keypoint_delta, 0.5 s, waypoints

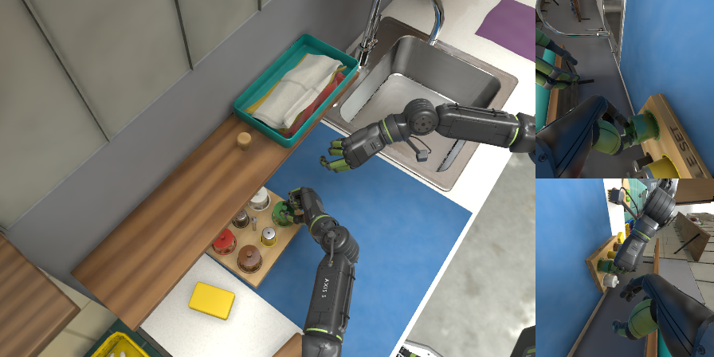R 162 862 542, -61 66 44, -58 0 -81, 43, tips 15 18 125, 24 75 125, 6 76 125, -10 40 66, -21 39 60. L 48 953 435, -75 61 25, -32 0 -95, 3, tips 15 -33 124, 16 -57 126, 7 -45 65, -10 -42 58, -22 -41 52. Base. Camera 1038, 0 88 48, 100 0 0

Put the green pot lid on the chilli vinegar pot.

R500500500502500504497500497t500500500i500500500m500500500r500500499l500500500 L500502500496500487505500513t500507500i499488500m500500504r500501504l500501502 B500500500
